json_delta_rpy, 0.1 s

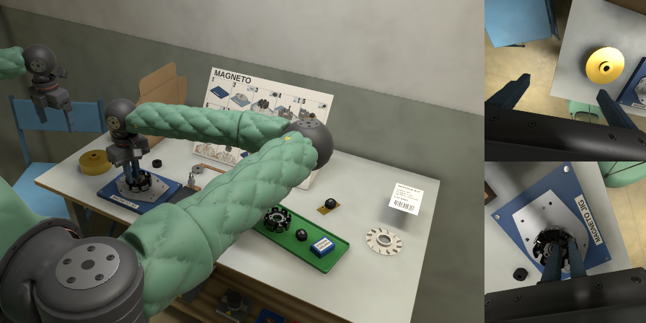R 575 137 66, 0 0 -100, -95 32 0, 13. L 603 436 150, 0 0 -100, 0 -100 0, 110. Base. Camera -133 -546 818, 73 34 -59, 43 -90 2

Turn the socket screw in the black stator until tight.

{"right": {"position": {"x": -0.1, "y": 0.4, "z": -0.6}, "rotation": {"roll": 0.0, "pitch": 0.1, "yaw": 11.2}}}
